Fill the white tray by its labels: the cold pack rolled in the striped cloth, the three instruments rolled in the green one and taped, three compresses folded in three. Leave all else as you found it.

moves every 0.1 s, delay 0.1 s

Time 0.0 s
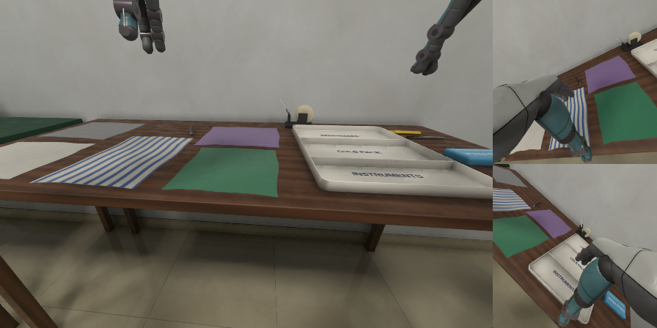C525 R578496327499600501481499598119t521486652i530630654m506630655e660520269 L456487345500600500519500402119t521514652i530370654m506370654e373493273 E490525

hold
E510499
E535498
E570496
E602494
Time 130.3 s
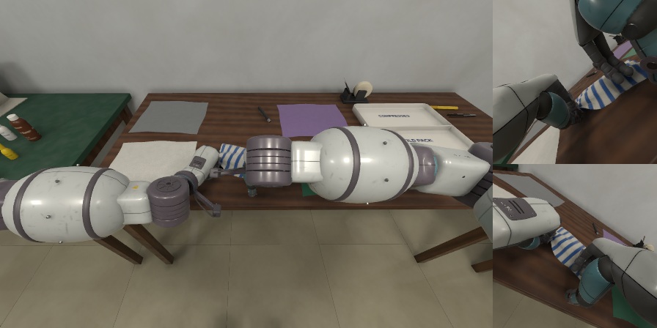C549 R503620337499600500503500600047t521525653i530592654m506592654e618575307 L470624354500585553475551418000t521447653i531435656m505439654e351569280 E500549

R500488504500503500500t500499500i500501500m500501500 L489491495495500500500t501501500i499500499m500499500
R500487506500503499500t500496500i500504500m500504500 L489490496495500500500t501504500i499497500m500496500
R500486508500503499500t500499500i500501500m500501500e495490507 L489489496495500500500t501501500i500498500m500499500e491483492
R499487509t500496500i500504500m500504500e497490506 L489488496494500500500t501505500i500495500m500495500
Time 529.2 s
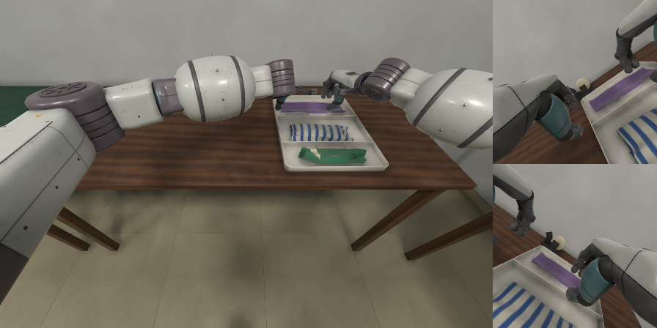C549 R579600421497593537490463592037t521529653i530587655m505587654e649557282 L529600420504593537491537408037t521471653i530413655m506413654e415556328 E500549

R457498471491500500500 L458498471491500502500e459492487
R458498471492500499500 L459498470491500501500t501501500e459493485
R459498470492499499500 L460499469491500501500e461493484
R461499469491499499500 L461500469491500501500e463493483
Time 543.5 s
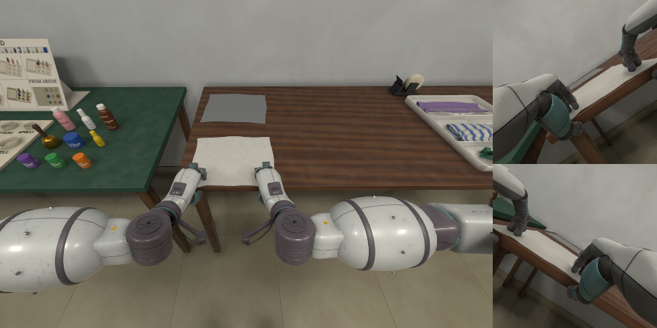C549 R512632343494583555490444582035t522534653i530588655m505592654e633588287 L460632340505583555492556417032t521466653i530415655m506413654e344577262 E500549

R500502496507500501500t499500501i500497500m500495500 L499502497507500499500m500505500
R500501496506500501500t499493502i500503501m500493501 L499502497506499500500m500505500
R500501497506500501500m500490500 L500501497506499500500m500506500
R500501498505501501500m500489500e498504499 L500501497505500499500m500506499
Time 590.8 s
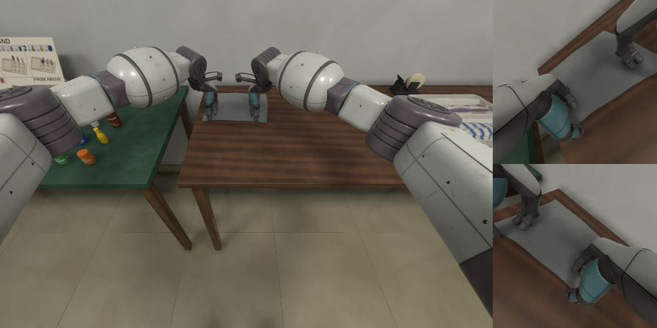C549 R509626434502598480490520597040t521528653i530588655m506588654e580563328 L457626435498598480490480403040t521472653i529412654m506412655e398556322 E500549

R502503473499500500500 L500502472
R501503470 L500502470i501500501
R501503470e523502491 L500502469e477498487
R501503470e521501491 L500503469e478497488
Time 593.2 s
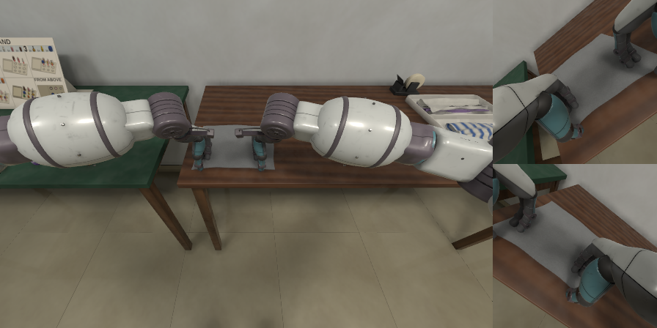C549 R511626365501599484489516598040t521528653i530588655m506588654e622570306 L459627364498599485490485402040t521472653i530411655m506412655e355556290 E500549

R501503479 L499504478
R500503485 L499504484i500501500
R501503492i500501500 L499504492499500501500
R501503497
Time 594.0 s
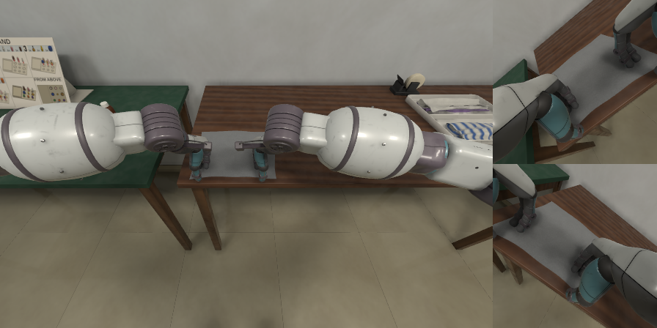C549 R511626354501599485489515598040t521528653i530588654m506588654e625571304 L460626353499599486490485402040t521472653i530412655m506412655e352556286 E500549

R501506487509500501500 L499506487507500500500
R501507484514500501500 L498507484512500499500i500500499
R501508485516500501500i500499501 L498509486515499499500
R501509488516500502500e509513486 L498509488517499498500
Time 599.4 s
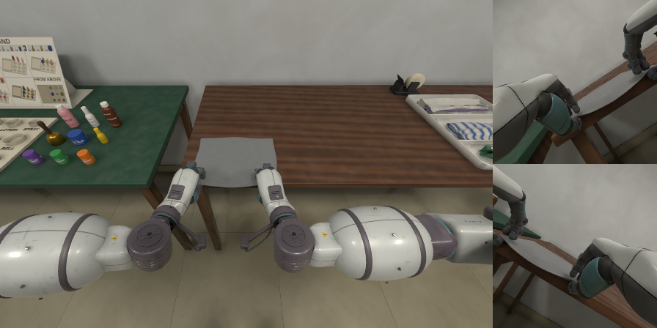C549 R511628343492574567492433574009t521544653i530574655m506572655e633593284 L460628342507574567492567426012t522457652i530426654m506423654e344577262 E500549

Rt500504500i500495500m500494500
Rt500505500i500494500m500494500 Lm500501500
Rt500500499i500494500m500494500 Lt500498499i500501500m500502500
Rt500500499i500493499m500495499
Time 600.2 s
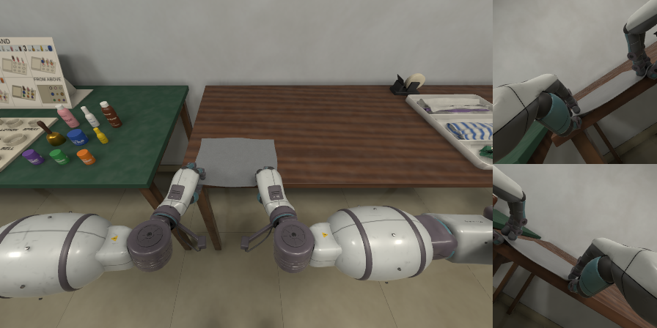C549 R511628343492574567492433574000t521545654i530565655m505564656e633593284 L460628342507574567492567426008t522455652i530428654m506426654e344577262 E500549

Rt501510497i499494498 Li500502500m500501500
Lt500495499i500503500m500502500
Ri500494498 Lt500494498i500504499m500503499
R499501500 Lt500493498i500504499
Lt500494498m500502499
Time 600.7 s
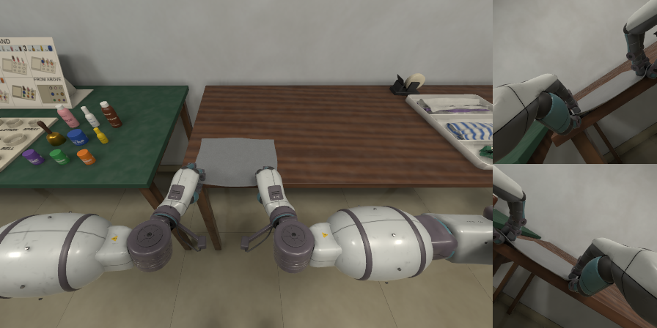C549 R511628343492574567492433574000t521546654i529565655m506564656e633593284 L460628342507574567492567426004t522453652i530430654m506427654e344577262 E500549

Lt500499500i500499500m500500501
Rt501512497i500493498
hold
Rt501513496i499492497m500495497
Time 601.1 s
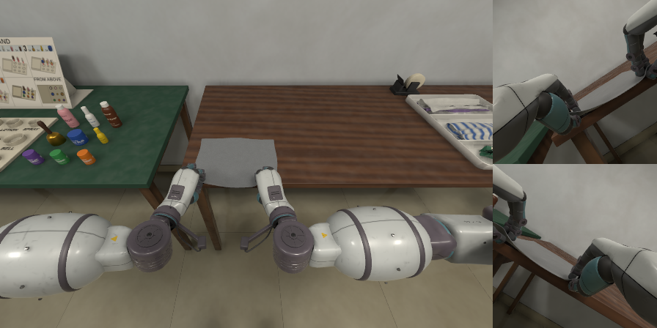C549 R511628343492574567492433574000t521546654i530565655m506564656e632593284 L460628342507574567492567426001t522452652i530431653m506429654e344577262 E500549

Rt501514496m500494497
hold
Rt501510497i500494498m500495498 Lt500501501i500499501m500499500
Lt499505501i500496501m500497500
Lt499508501i500494501m500496500
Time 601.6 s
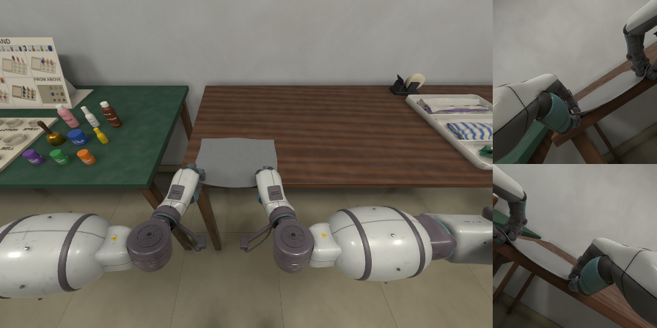C549 R511628343492574567492433574000t521547654i530566655m506565656e632593284 L460628342507574567492567426003t522452652i530430654m506428654e344577262 E500549

Lt499508501
Lt499507501
Lt500503501
Lt500501500
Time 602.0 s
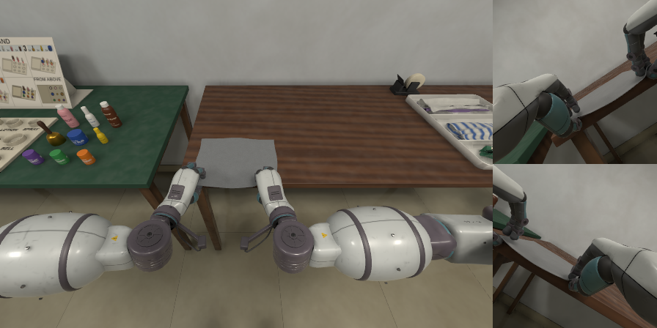C549 R511628343492574567492433574000t521546654i530565655m505564655e632593284 L460628342507574567492567426016t521460653i530424654m506424654e344577262 E500549

Lt500498500i500501500m500501500
Lt500494500i500504500m500504500
hold
Lt500495500i500505500m500504500
Lt500500499i500505500m500504500
Lt500501499i500505500m500504500
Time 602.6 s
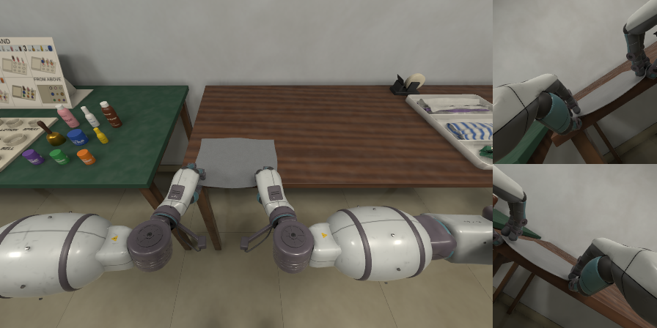C549 R511628343492574567492433574000t521546654i530565655m505564655e632593284 L460628342507574567492567426009t521457654i530428654m506428654e344577262 E500549

Li500505500m500505500
Li500505500m500505500
Li500505500m500505500
Li500505499m500505500
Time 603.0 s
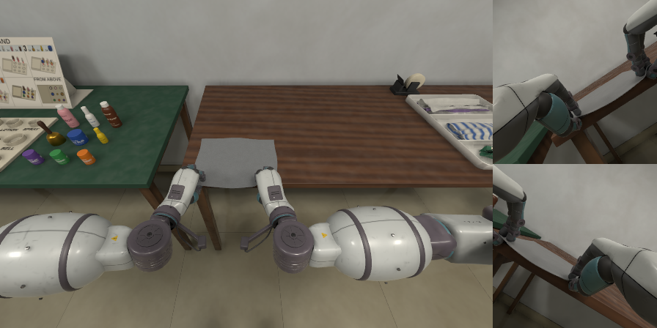C549 R511628343492574567492433574000t521546654i530565655m505564655e632593284 L460628342507574567492567426004t521458653i530434655m506433654e344577262 E500549

Lt501498500i500503499m500501500
Lt501488497i499508497m501503498
Lt502479494i499512495m501505497
Lt502481494
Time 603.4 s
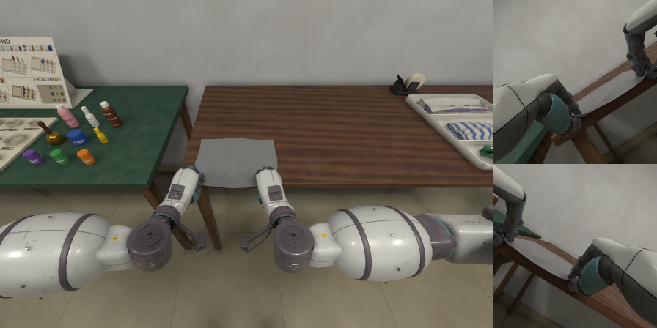C549 R511628343492574567492433574000t521546654i530565655m505564655e632593284 L460628342507574567492567426000t521458653i530438654m506437654e344577262 E500549

Lt502487496i499510496m500502499
Rt501511497
Rt501512497i499493498 Lt502486496
Rt501510497i499494498 Li500511496
Lt502484495i500512495m500502499
Lt502483495i499513495m500503499
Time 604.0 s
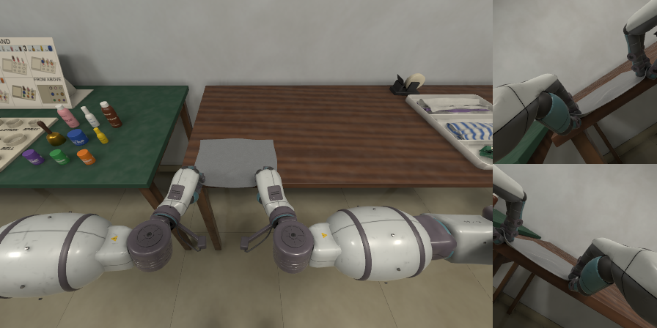C549 R511628343492574567492433574000t521546654i530565656m505564655e632593284 L460628342507574567492567426000t521455653i530437655m506440653e344577262 E500549

Rt501511497i500493498 Lt502482494
Rt502512497m501495498 Lt502481494i499514495m500504499
Rt502513496i500492497m501494497 Lt503480493i500515494m500504498
Rt502515496i500492497 Lt503479492i499516493m501505498
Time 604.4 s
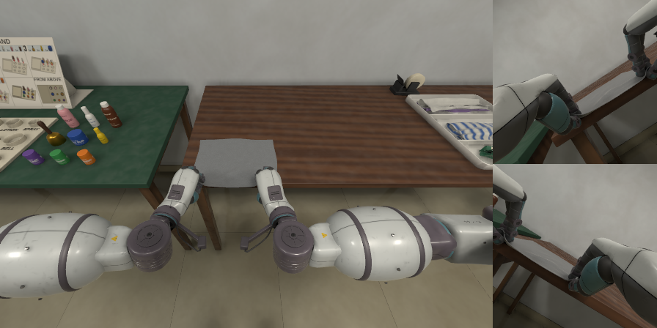C549 R511628343492574567492433574000t521546654i530565656m506564655e632593284 L460628342507574567492567426000t521455653i529438655m506440653e343577262 E500549

Ri499491496m500493497 Lt503477492i498516493
Rt501513496i499492497m500494497 Li498517493m501505498
Rt501510497i499494498m500495498 Lt504477492
hold
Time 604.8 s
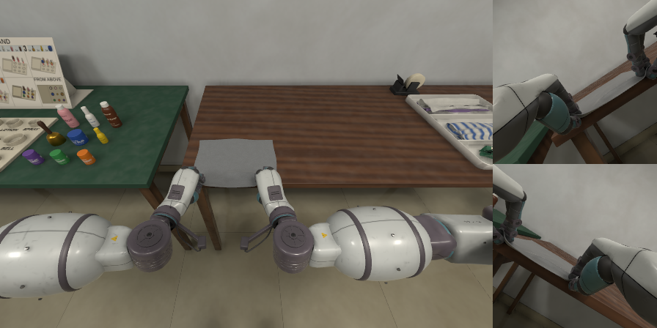C549 R511628343492574567492433574000t520547654i530565655m505565656e632593284 L460628342507574567492567426000t521454653i530438655m507441653e344577262 E500549

Lt504476491i500517493m500505497
hold
Ri500494498
hold
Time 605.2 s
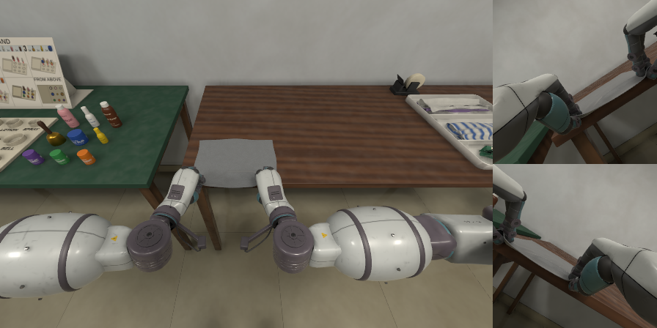C549 R511628343492574567492433574000t520546654i529565655m505564656e632593284 L460628342507574567492567426000t521455653i532440654m506441653e343577262 E500549

hold
R501496502 L500496502
R501490504 L499491504
R501483507 L499484507
R500479509t501512497i500493498m501495498e501487508 L499478510t503478492i496513494
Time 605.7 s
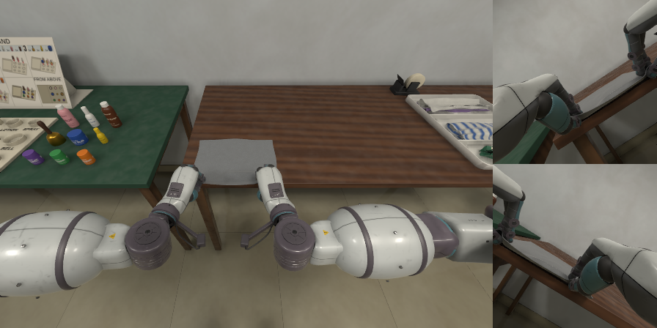C549 R511626344492574567492433574000t521546654i530565655m505564655e633593284 L459626342506574567492567426000t521455653i533440654m506441653e343576262 E500549

R501476513499500499500t501513496i500492497e501484510 L500475513499500500500m500504498
R501475516t501514496e501483510 L500475515t503478492i496514494m500505498
R500476518499500500500t501515495i499491496m500494497e501484510 L500476517499500500500t503477492i497516493
R500477520499500500500t501516495i499490496 L500476519499500500500
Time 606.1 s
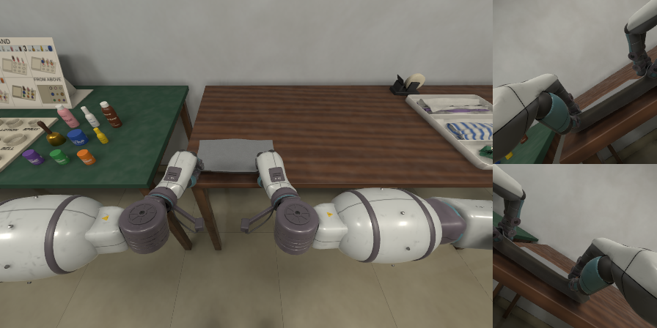C549 R511616349493575566492434574000t521547654i531565655m506563656e633587288 L459616348507575566492566426000t520454653i531439654m506442653e343572264 E500549

R500478521498500500500t501516495i499489496 L500477521498500500500t503483494i498512495m501503498e501486510
R500478522t501517495i499488496m501494497 L501477523498500500500t501489497i495507497m501501499e502485512
R500478523498500500500t501517494m501494497 L501478523498500500500e503486512
R500479523t501518494i498487495 L500479523e503488510
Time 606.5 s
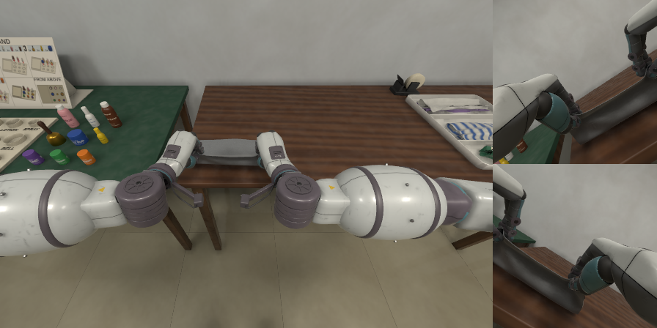C549 R511607358493576564492435576000t522548654i531566656m505562655e633581292 L459607357506577564492564424000t520453653i531438655m506441653e343566268 E500549

R500478523499500500500t501519493i498486495m501493497 L500478523499500500500
R500478522499500500500t501520493 L500478522498500500500m500503499
R500478521498500500500t502521492i500485494 L500478522
R500478522498500500500t502523492i500484494m501493496e498482510 L500478522498500500500
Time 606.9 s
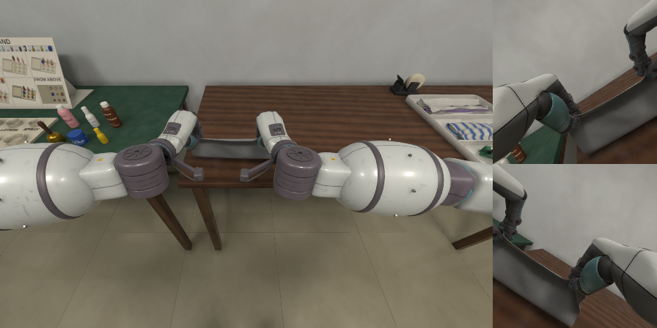C549 R511598368493578562492437578000t521548654i529565656m506562655e632575296 L459598366506578562492562422000t520453653i529438655m506440654e344562272 E500549

R500478522498500500500t502524491m501492496 L500478522
R500478522i498483493 L500477521499500500500t503488496i500510496e504485511
R501478522499500499500t501525491 L500478521498500500500t503490497i500509497
R501478522498500499500t502526490i498482492 L500477522t503489496i500510496
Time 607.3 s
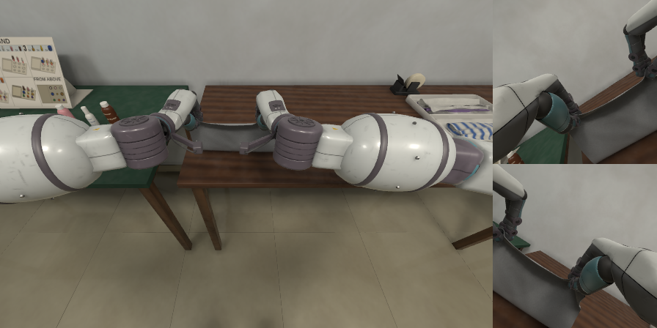C549 R511590375493579560492439579000t522549654i531565656m506561655e631568299 L459590374506579560492561421000t520453653i530438655m506440654e346557276 E500549

R500478522m501491495e497483508 L500478522498500500500t502490497i499509497
R500478522498500500500t502527489i498480492 L500478522
R500478521 L501477521498500501500
R500478521498500500500 L500478521
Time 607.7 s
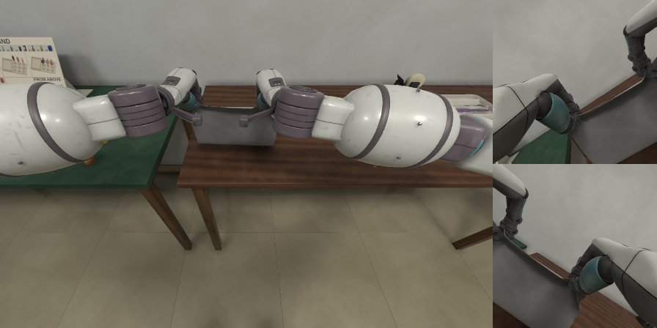C549 R511581385494581558491441581000t522549654i529566656m506562655e629561303 L459581383506581558492559419000t520454653i530438655m506441654e348552281 E500549

R500477521 L500477521498500500500t502488496i499509496e506487510
R500477521498500500500 L500477521t502489497i499509497e506485510
R501477520498500500500e496483507 L500476520498500500500t502488497
R501476520498500500500e495483507 L501477519t502489497
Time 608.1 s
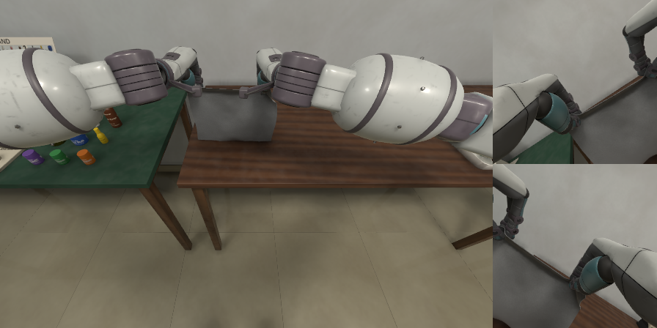C549 R511571394494583555491444583000t521548654i525565655m506561655e627556306 L459570393506583556492556418000t520453653i530438655m506440654e351546285 E500549

R502475520498499500500e495483506 L503475519498500500500t502488496i499510496
R503476519498500500500e494485506 L503476519498500500500t502489497i499509497
R504477518498500500500e495486505 L503477518498500500500
R503479516e496487504 L503479516498500501500
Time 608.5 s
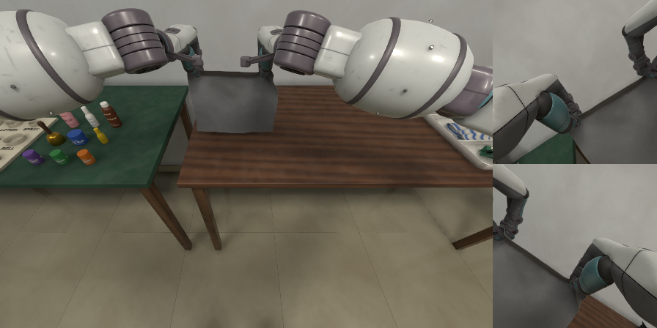C549 R512561402494585553491447584000t521549654i525565655m506561655e624549309 L460561401506585553492553416000t520453653i530438655m506440654e354541290 E500549

R502483512499500500500 L502483512
R502488508 L502488508499500500500
R501493504 L501494504
R500498501500500500500
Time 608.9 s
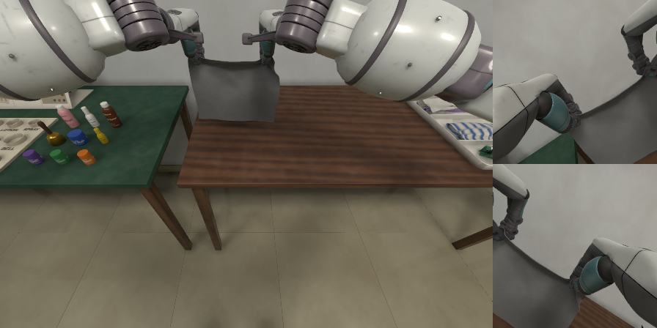C549 R513555407494586551491448585000t521549654i525565655m506561655e623545310 L461555405505586551491551415000t520453653i530437655m506440654e357537294 E500549

hold
hold
hold
hold
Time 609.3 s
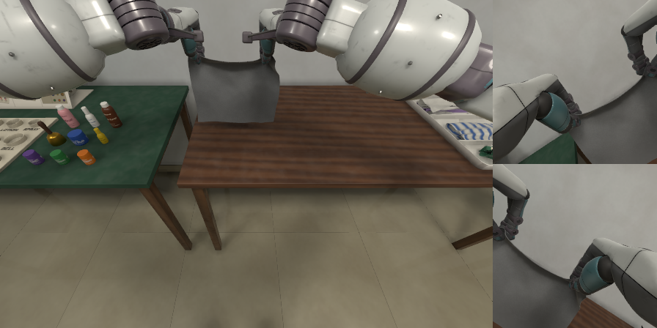C549 R513554407494586551491448585000t521549654i525565655m506561655e623545311 L461555406505586551491551415000t520453653i530437655m506440654e358537294 E500549

hold
hold
hold
hold
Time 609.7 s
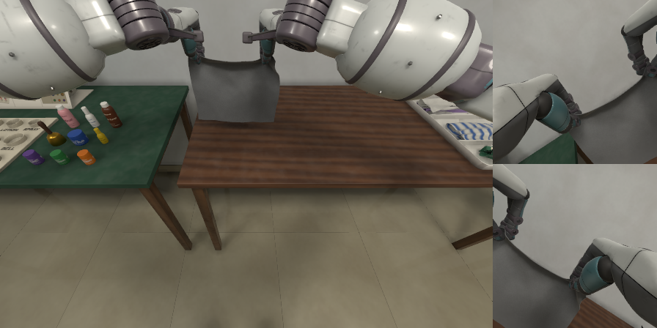C549 R513555407494586551491448585000t521549654i525565655m506561655e623545311 L461555406505586551491551415000t520453653i530437655m506440654e358537294 E500549

hold
hold
hold
hold
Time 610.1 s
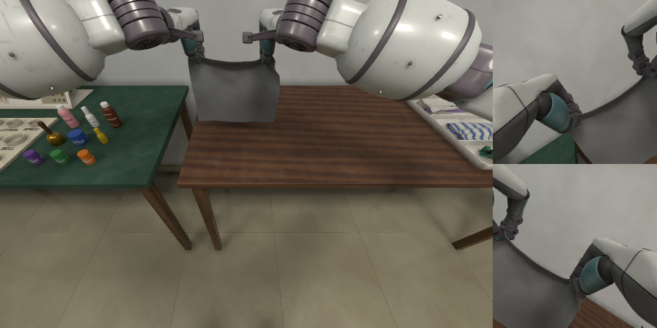C549 R513555407494586551491448585000t521549654i525565655m506561655e623545311 L461555406505586551491551415000t520453653i530437655m506440654e357537294 E500549

hold
B500499500
B500497500
B500495500
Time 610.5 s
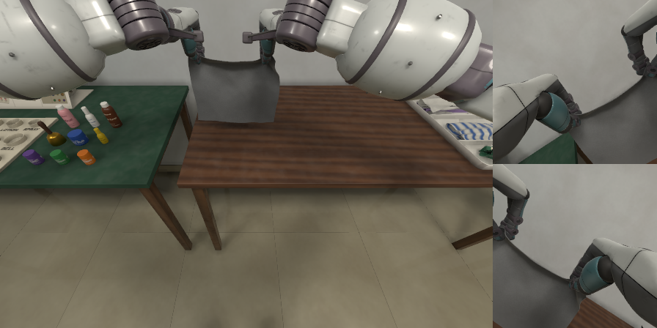C549 R513555407494586551491448585000t521549654i525565655m506561655e623545311 L461555406505586551491551415000t520453653i530437655m506440654e358537294 E500549

B500493500
B500490500
B500488500
B500486500
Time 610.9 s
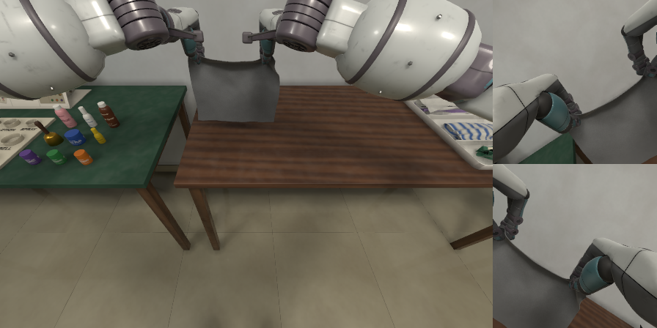C549 R513555407494586551491448585000t521549654i525565655m506561655e622545311 L461555406505586551491551415000t520453653i530437655m506440654e357537294 E500549

B500484500
B500482500
B501480500
B501478500
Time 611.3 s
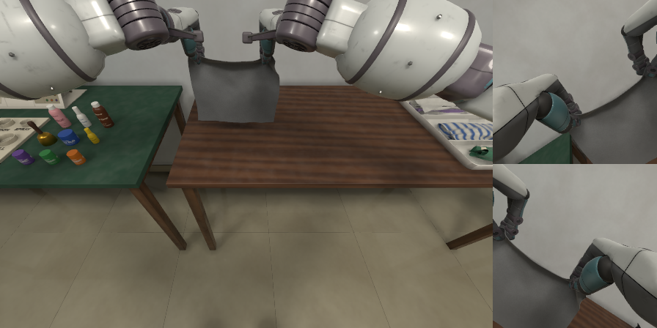C549 R513555407494586551491448585000t521549654i525565655m506561655e622545311 L461555406505586551491551415000t520453653i530437655m506440654e357537294 E500549

B500477500
B500475500
B500473500
B501471500
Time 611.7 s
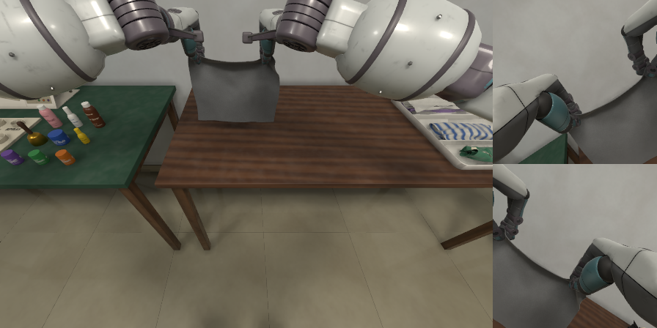C549 R513555407494586551491448585000t521549654i525565655m506561655e623545310 L461555406505586551491551415000t520453653i530437655m506440654e358537294 E500549

B500470500
B500468500
B500466500
B501465500
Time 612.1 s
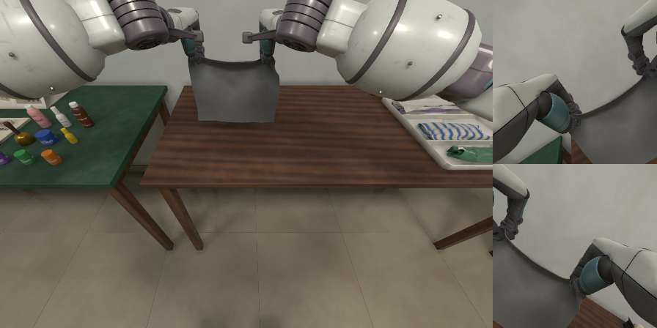C549 R513555407494586551491448585000t521549654i525565655m506561655e621545310 L461555406505586551491551415000t520453653i530437655m506440654e356537294 E500549

B501464500
B501463500
B500462500
B500461500
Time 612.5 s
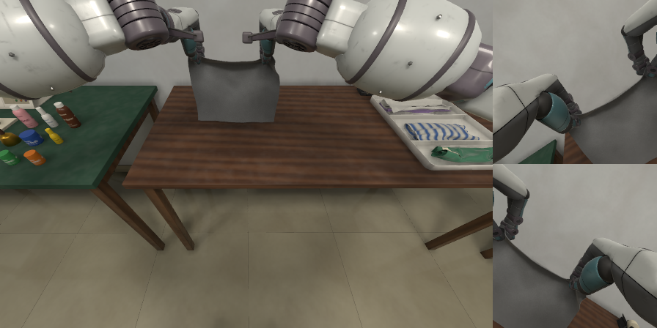C549 R513555407494586551491448585000t521549654i525565655m506561655e621545310 L461555406505586551491551415000t520453653i530437655m506440654e356537294 E500549

B500460500
B501460500
B501459500
B501458500
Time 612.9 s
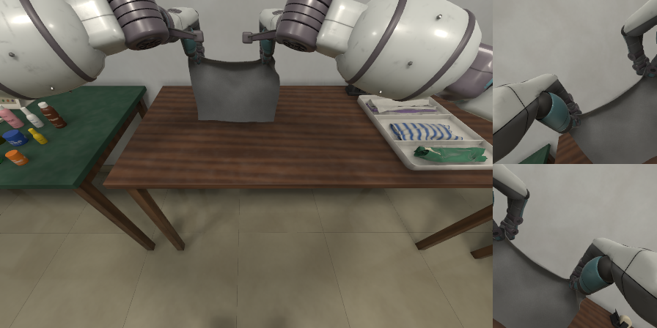C549 R513554407494586551491448585000t521549654i525565655m506561655e623545311 L461555406505586551491552415000t520453653i530437655m506440654e357537294 E500549

B500458500
B500457500
B500457500
B501457500
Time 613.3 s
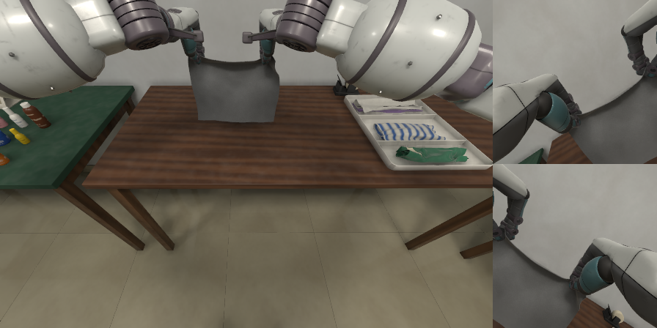C549 R513555407494586551491448585000t521549654i525565655m506561655e620545311 L461555406505586551491551415000t520453653i530437655m506440654e355537294 E500549

B501457499
B500457499
B500457500
B500458500
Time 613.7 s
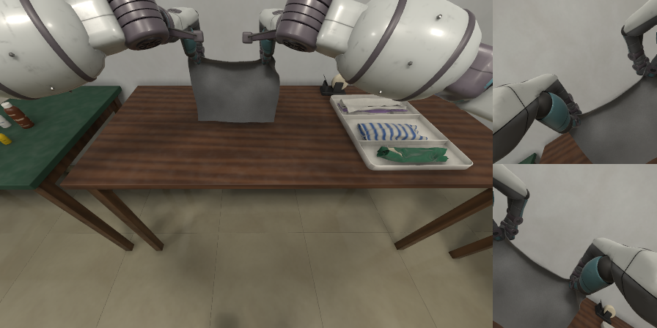C549 R513555407494586551491448585000t521549654i525565655m506561655e620545310 L461555406505586551491551415000t520453653i530437655m506440654e355537294 E500549

B501458500
B501459500
B501459500
B500460500
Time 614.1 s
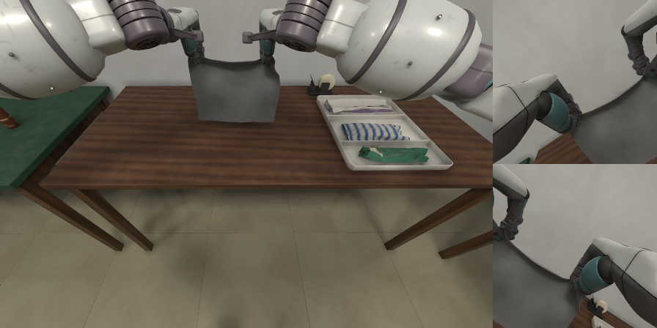C549 R513555407494586551491448585000t521549654i525565655m506561655e621545310 L461555406505586551491551415000t520453653i530437655m506440654e355537294 E500549

B500461500
B500462500
B501463500
B501464500
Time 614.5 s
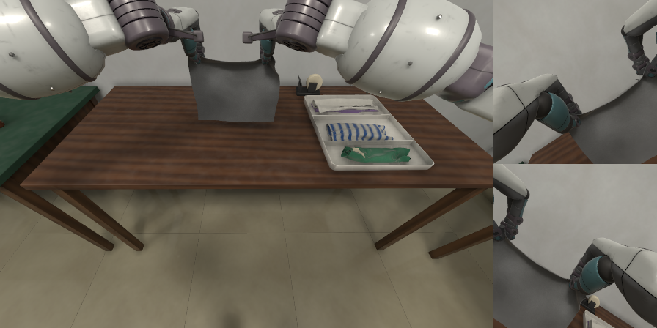C549 R513554407494586551491448585000t521549654i525565655m506561655e621545311 L461555406505586551491552415000t520453653i530437655m506440654e356537294 E500549

B501466500
B500467500
B500468500
B500469500
